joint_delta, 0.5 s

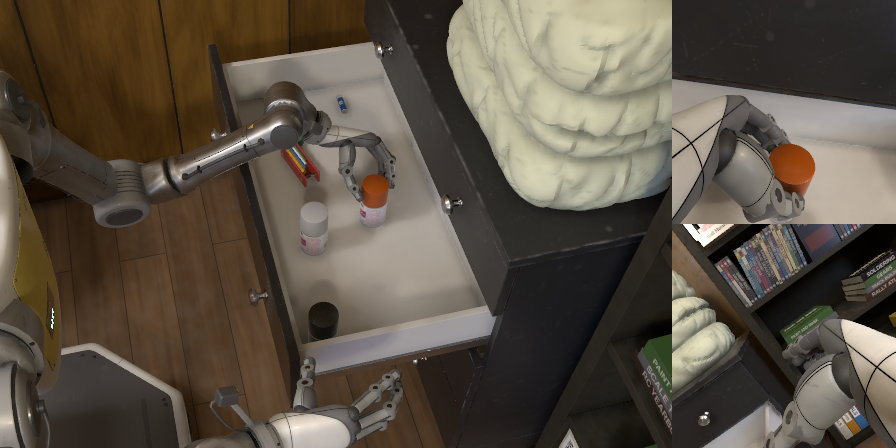R joints -2 53 -30 144 -20 -46 136, 506 -198 294, 56 77 -29, 82 -55 13, 104, tips 9 -10 133, 25 112 135, 7 113 135, -11 113 131. L joints 18 17 3 100 34 -66 39, 694 277 87, 21 -64 -74, -95 -31 0, 47, tips 13 -17 134, 25 -80 136, 6 -81 136, -11 -78 131. Torso joints 452. Camera 310 -728 1335, 18 59 -79, 97 -25 3

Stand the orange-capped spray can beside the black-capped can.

L503501500511498488509483t502478496i499513497m500508498r500504500
